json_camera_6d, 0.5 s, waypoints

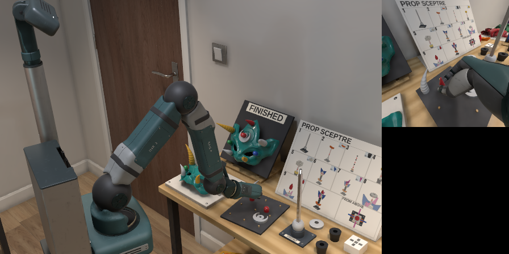R 226 247 1821, 17 30 94, 98 8 -20, 2, tips 16 34 124, 16 59 125, 7 44 65. Base. Camera 1906, -6 -89 -46
{"arm": {"position": [0.226, 0.247, 1.821], "rotation": [0.140, -0.949, 0.283, 0.976, 0.083, -0.203], "gripper": 0.002, "thumb": [0.016, 0.034, 0.124], "index": [0.016, 0.059, 0.125], "middle": [0.007, 0.044, 0.065]}, "base": [0.000, 0.000, 0.000]}

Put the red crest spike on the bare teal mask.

{"arm": {"position": [0.172, 0.174, 1.891], "rotation": [0.003, -0.951, 0.309, 0.999, -0.007, -0.032], "gripper": 0.000, "thumb": [0.016, 0.042, 0.121], "index": [0.017, 0.051, 0.123], "middle": [0.007, 0.044, 0.063]}, "base": [0.000, 0.000, 0.000]}
